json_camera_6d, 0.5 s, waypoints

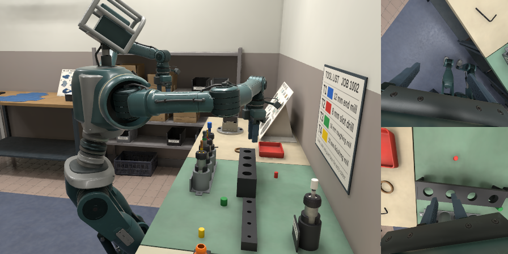R 244 42 1188, -1 96 27, 16 27 -95, 31. L -134 -140 1526, 0 96 27, 43 25 -87, 110. Base. Camera 512, 0 -96 -27
{"right": {"position": [0.244, 0.042, 1.188], "rotation": [0.987, -0.036, 0.159, 0.163, 0.271, -0.949], "gripper": 0.031}, "left": {"position": [-0.134, -0.140, 1.526], "rotation": [0.903, -0.117, 0.412, 0.429, 0.247, -0.869], "gripper": 0.110}, "base": [0.000, 0.000, 0.000]}

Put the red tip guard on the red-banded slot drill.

{"right": {"position": [0.332, 0.147, 1.172], "rotation": [0.987, -0.042, 0.157, 0.163, 0.271, -0.949], "gripper": 0.031}, "left": {"position": [-0.134, -0.140, 1.526], "rotation": [0.903, -0.117, 0.413, 0.429, 0.247, -0.869], "gripper": 0.110}, "base": [0.000, 0.000, 0.000]}
